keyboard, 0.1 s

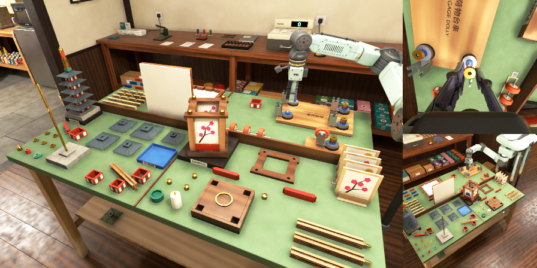R 375 519 1028, 0 100 0, -25 0 -97, 23. Base. Camera 642, -3 56 83, 100 5 0

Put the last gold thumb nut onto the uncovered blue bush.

> x9
